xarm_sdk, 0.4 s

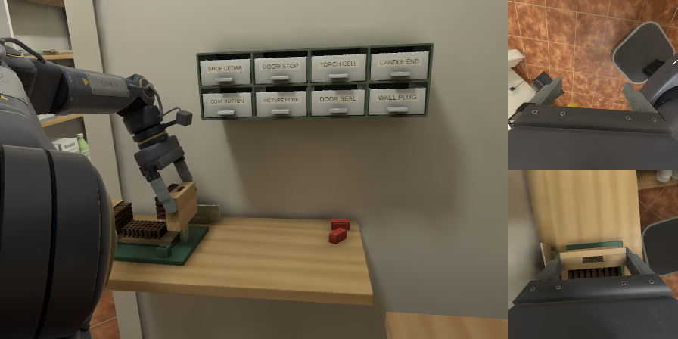R 626 -187 114, -7 -36 -93, -98 20 0, 100. L 339 250 252, 9 1 -100, -77 -63 -8, 110. Camera -137 -355 395, 96 2 -29, 1 -100 -4
right.set_servo_cartesian([625.5, -187.1, 113.7, -179.8, -21.6, -101.9])
right.set_gripper_position(771)
left.set_servo_cartesian([339.3, 249.8, 252.2, -175.7, -2.5, -50.9])
left.set_gripper_position(850)

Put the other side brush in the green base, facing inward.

right.set_servo_cartesian([625.0, -188.0, 70.8, -179.8, -21.7, -102.0])
right.set_gripper_position(655)
left.set_servo_cartesian([339.2, 249.6, 252.2, -175.7, -2.4, -50.9])
